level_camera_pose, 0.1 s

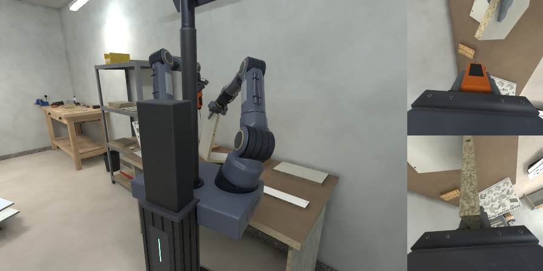R 46 251 1306, -42 73 54, -90 -24 -37, 17. L -38 152 1401, 10 92 37, -67 34 -66, 42. Base. Camera 597, 0 27 96, 100 1 0
R511563576458573554410476463017 L490538600510592537433534434042 B500500500

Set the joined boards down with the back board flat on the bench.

R506570574463575555409483463000 L490538600510592537433534434032
